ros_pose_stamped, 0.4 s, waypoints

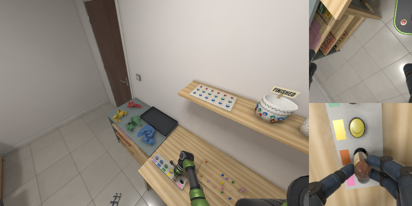R 367 -195 865, 3 -3 -100, 69 -72 4, 16, tips 0 -16 145, 12 17 146, -12 17 146. L 166 212 1011, 48 -5 -88, -87 8 -48, 126, tips 0 75 145, 12 -74 147, -12 -74 147. Base. Camera 115 -3 1845, 76 -3 -65, -4 -100 0
right_pose: {position: {x: 0.3672, y: -0.1948, z: 0.8651}, orientation: {x: 0.928, y: 0.373, z: 0.008, w: 0.020}}
right_gripper: {position: 0.0157}
right_thumb: {thumb_x: 0.0000, thumb_y: -0.0158, thumb_z: 0.1449}
right_index: {index_x: 0.0115, index_y: 0.0174, index_z: 0.1465}
right_middle: {middle_x: -0.0115, middle_y: 0.0167, middle_z: 0.1464}
left_pose: {position: {x: 0.1661, y: 0.2120, z: 1.0113}, orientation: {x: -0.654, y: 0.715, z: -0.184, w: 0.167}}
left_gripper: {position: 0.1261}
left_thumb: {thumb_x: 0.0000, thumb_y: 0.0752, thumb_z: 0.1454}
left_index: {index_x: 0.0115, index_y: -0.0741, index_z: 0.1465}
left_middle: {middle_x: -0.0115, middle_y: -0.0741, middle_z: 0.1465}
base: {forward: 0.0000, left: 0.0000, turn_left: 0.000}

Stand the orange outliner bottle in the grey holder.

right_pose: {position: {x: 0.3672, y: -0.1948, z: 0.8531}, orientation: {x: 0.921, y: 0.388, z: 0.008, w: 0.020}}
right_gripper: {position: 0.0009}
right_thumb: {thumb_x: 0.0000, thumb_y: -0.0033, thumb_z: 0.1398}
right_index: {index_x: 0.0115, index_y: 0.0072, index_z: 0.1426}
right_middle: {middle_x: -0.0115, middle_y: 0.0076, middle_z: 0.1430}
left_pose: {position: {x: 0.1665, y: 0.2114, z: 1.0114}, orientation: {x: -0.654, y: 0.715, z: -0.184, w: 0.166}}
